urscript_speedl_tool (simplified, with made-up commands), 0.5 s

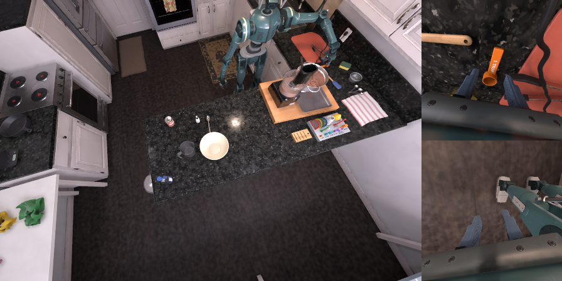R 131 1695 1416, 23 96 14, 85 -28 46, 40. L 1189 1200 1287, 32 94 9, -28 1 96, 50. Base. Camera 2173, -4 94 33, 100 4 0

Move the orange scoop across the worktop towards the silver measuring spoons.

right: speedl(in_tool([0.000, 0.000, 0.000, 0.00, 0.00, 0.00]), a=5)
right: rq_move(161)
left: speedl(in_tool([0.003, 0.007, 0.060, -0.01, 0.00, -0.02]), a=5)
left: rq_move(139)
set_base([0.000, 0.000, 0.000])
